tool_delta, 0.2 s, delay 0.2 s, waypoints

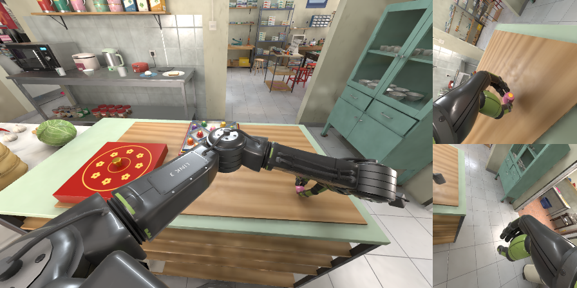R 516 247 -49, 0 100 0, 67 0 75, 15, tips 15 32 125, 21 62 125, 4 62 125, -12 62 122, -27 64 109. L 286 428 296, -29 95 10, -27 1 -96, 22, tips 15 -29 124, 24 -67 125, 6 -65 125, -10 -41 58, -21 -40 52. Base. Head 27 39. Camera 475, 0 62 78, 100 0 0

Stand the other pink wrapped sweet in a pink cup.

R500500500500500500499i500501500m500499500r500500500 L498502503499576500484t501494499i500503499m500501500r499499501l500499501 B500501500 E500500
